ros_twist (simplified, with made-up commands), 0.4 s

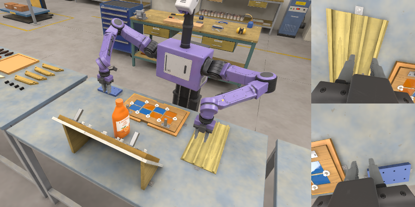R 440 -349 108, 0 0 -100, 14 -99 0, 28. L 442 349 108, 0 0 -100, 13 -99 0, 40. Base. Camera 1170 537 865, -66 -44 -61, -58 82 4

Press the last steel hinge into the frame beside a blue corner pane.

finished: true
